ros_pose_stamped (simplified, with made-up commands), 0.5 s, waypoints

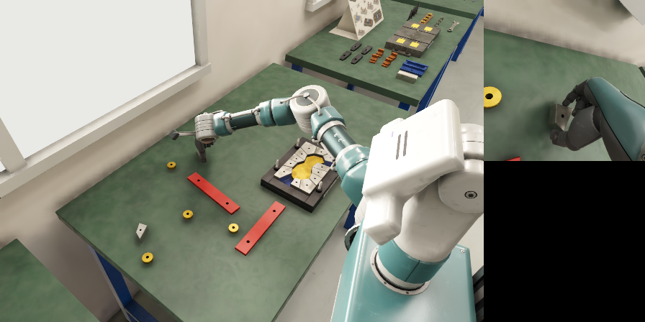R 636 -481 867, -1 0 -100, 56 -83 0, 29, tips 15 17 125, 15 77 126, 7 44 74, -10 40 66, -21 39 59. Base. Camera 177 309 1696, 26 -67 -69, -92 -38 2
pose: {position: {x: 0.6363, y: -0.4809, z: 0.8670}, orientation: {x: 0.956, y: 0.295, z: -0.004, w: 0.001}}
gripper: {position: 0.0287}
thumb: {thumb_x: 0.0153, thumb_y: 0.0165, thumb_z: 0.1245}
index: {index_x: 0.0148, index_y: 0.0770, index_z: 0.1255}
middle: {middle_x: 0.0067, middle_y: 0.0436, middle_z: 0.0737}
ring: {ring_x: -0.0098, ring_y: 0.0401, ring_z: 0.0657}
little: {little_x: -0.0210, little_y: 0.0391, little_z: 0.0593}
base: {forward: 0.0000, left: 0.0000, turn_left: 0.000}

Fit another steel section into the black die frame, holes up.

pose: {position: {x: 0.6363, y: -0.4811, z: 0.8671}, orientation: {x: 0.956, y: 0.295, z: -0.004, w: 0.001}}
gripper: {position: 0.0076}
thumb: {thumb_x: 0.0157, thumb_y: 0.0284, thumb_z: 0.1227}
index: {index_x: 0.0163, index_y: 0.0617, index_z: 0.1237}
middle: {middle_x: 0.0067, middle_y: 0.0436, middle_z: 0.0707}
ring: {ring_x: -0.0098, ring_y: 0.0401, ring_z: 0.0632}
little: {little_x: -0.0210, little_y: 0.0391, little_z: 0.0573}
base: {forward: 0.0001, left: 0.0000, turn_left: 0.000}
